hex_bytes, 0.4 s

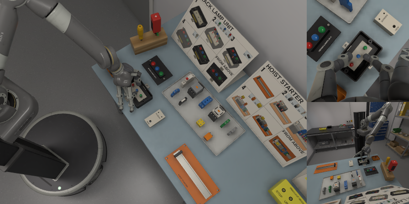R -81 1227 506, 41 91 -13, -32 1 -95, 30, tips 0 -27 176, 30 122 159, 0 26 178, -30 125 157. Camera 1287, 0 94 33, 100 0 0

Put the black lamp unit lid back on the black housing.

8D97566D192377D54FCE880080080080080C7F4800800800800800800
